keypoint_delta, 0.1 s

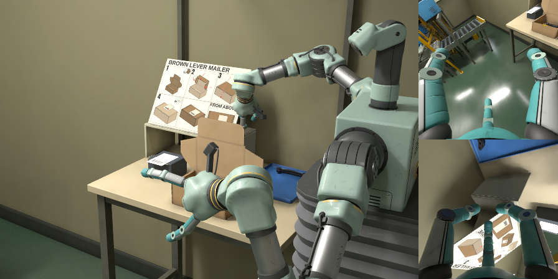R 151 593 1932, 11 76 64, -97 23 -11, 34, tips 0 -25 146, 22 12 147, -22 13 147. L -66 471 984, -59 38 71, 73 -13 67, 142, tips 0 82 147, 71 -41 147, -71 -41 147. Base. Camera 1703, 0 33 94, 100 -1 0

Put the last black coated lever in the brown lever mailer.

R543537532510522469500520471t500500500i500500500m499500500 L501500500500500499500499499 B500500500
